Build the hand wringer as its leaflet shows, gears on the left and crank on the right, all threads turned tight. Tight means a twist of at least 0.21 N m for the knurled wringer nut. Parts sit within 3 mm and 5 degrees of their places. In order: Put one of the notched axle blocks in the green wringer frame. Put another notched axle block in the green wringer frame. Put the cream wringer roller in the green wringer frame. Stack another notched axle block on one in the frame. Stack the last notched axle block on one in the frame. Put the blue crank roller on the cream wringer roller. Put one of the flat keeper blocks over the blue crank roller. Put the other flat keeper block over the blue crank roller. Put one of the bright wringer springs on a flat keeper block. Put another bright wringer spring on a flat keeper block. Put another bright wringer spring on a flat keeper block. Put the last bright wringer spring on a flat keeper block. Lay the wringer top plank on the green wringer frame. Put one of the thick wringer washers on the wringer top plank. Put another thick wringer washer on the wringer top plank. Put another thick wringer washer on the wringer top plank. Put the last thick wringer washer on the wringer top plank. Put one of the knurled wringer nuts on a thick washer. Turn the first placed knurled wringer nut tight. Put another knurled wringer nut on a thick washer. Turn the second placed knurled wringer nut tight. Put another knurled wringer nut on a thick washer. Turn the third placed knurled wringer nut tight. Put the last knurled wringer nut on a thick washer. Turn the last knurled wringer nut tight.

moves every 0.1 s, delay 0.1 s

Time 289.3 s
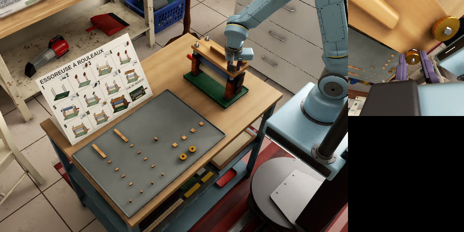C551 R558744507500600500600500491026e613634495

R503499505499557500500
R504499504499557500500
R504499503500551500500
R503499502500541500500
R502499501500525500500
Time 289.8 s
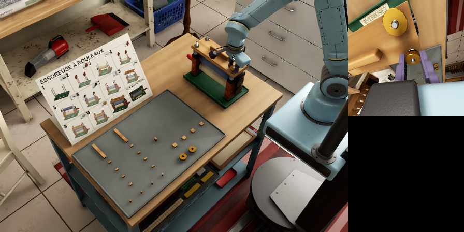C551 R560744510500600500546500411026e612633490

hold
hold
hold
R499499499500500500510
hold
hold
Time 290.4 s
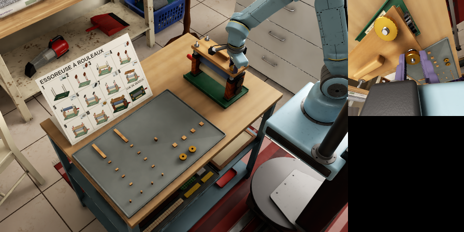C551 R560744510500600500532500405026e612633488

hold
R500500500500497500500
R499500502500493500500
R497500502500482500500
R495501499500463500500e500502512
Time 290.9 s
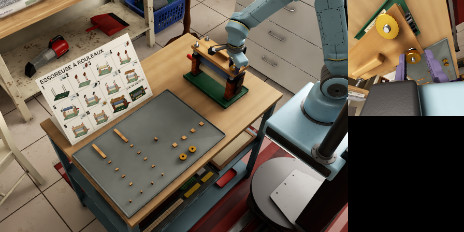C551 R560744510500600501536501407036e612633489

R494501496500450500500
R495500495500447500500
R496499493500446499500
R497500492500446499500
R499500492500444500500
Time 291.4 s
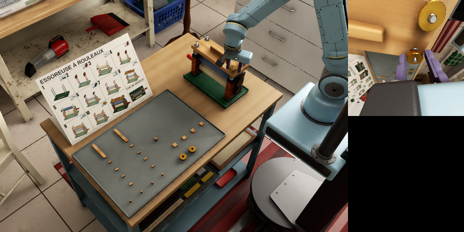C551 R557744508500600500595500468036e612634494

R501500492500444500500
R503500492500446500500
R504500493500446500500
R506500494500445500500
R507500495500445500500e508500513
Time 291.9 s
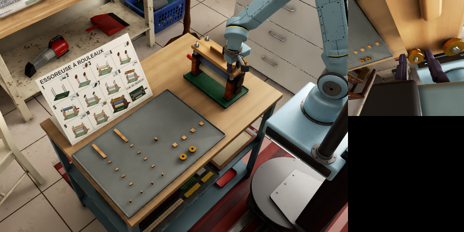C551 R558744504500600500575500566036e614634498

R508500497500445500500
R508500499500446500500
R508500500500445500500
R508500502500445500500
R508500504500445500500
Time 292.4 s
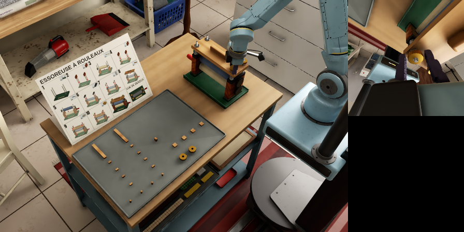C551 R562744502500600500481500598036e618634505

R507500505500445500500
R504500505500452500500
R501500505500466500500
R499500503500481500464
R499500502500492500500
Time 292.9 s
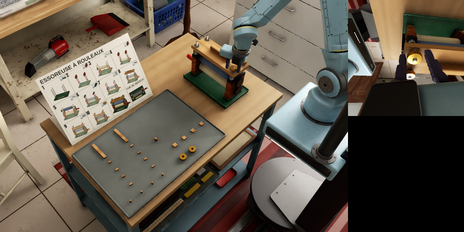C551 R565744505500600500411500545036e622635512

hold
hold
hold
hold
R500500499500511500500e499501501
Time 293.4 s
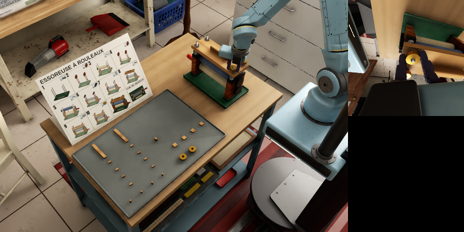C551 R564744505500600501408500539026e622636513

R498500497500533500500
R496501496500549500500
R495501496500555500500
R495501497500555500500
R494501498500556500500
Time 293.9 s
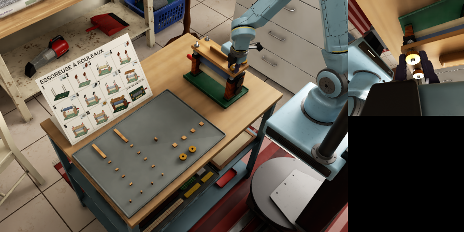C551 R563744504500600500449500586026e620635508

R494501499500556500500
R494501500500557500500
R495501502500557500500
R495501503500557500500
R496501503500557500500
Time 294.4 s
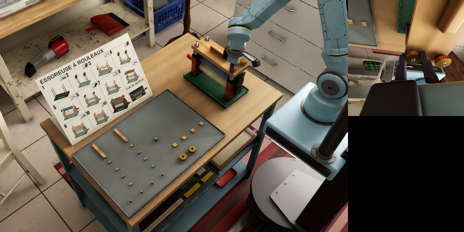C551 R559744504500600500551499586026e616634500

R497501504500556500500
R498501505500556500500
R499501505500557500500e497500493
R500501505500557500500
R502501505500558500500
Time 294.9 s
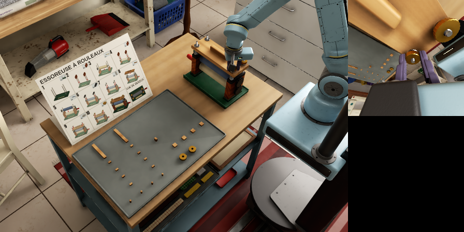C551 R558744507501600500600499496026e613634495

R502501504500555500500
R503501503500548500500
R502500502500535500500
R501500500500520500500
hold
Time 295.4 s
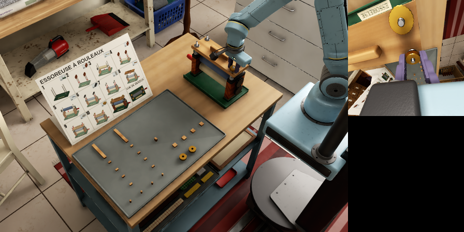C551 R560744509501600500558500419026e612633491

hold
R499500499500501500512
hold
hold
hold
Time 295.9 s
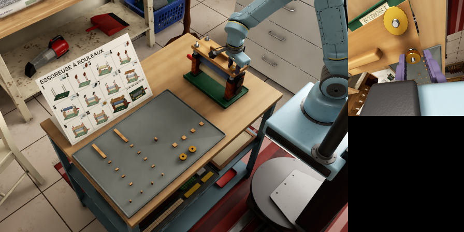C551 R559744509500600500553500415038e612633490

hold
R500500501
R499499502
R498493501500499500500
R498485498500498500500
R494487488500491500500
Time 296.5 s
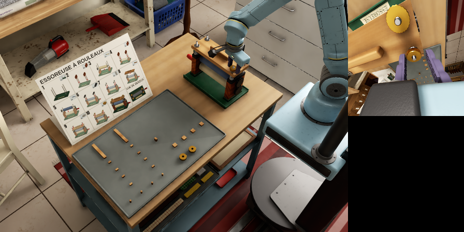C551 R559742510501600500554500416038e612633490

R487495477500481500500
R481505468500473500500
R479511462500468500500
R478515459500466500500
R477517458500465500500
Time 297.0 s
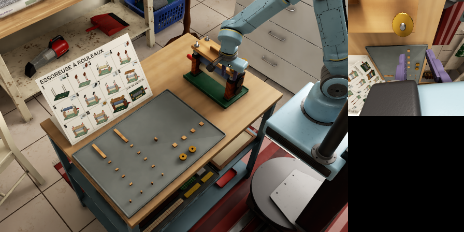C551 R550742494501600500585500447038e609634487

R476518458500465500500
R478518459500466500500e473515498
R477518458499465500500e472517497
R477517459499465500500e472519493
R477518457500465501500e472520490
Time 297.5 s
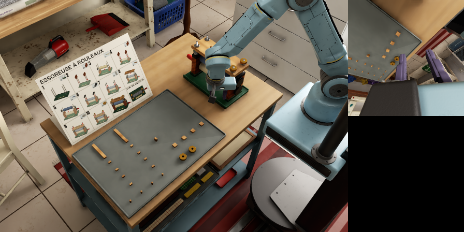C551 R538752472501600500599499511038e595642484

R477518458500465501500
R477518458500465500500
R477519459500466500500
R479522461500468500500
R480527463499470500500
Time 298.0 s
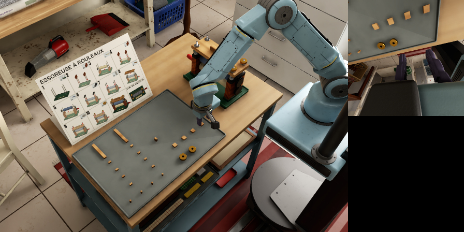C551 R525762449501600500572499570038e579654478

R483532469499474501500
R487537476500480501500
R492532486500488500500
R496523494500495500500
R499514499500499501500
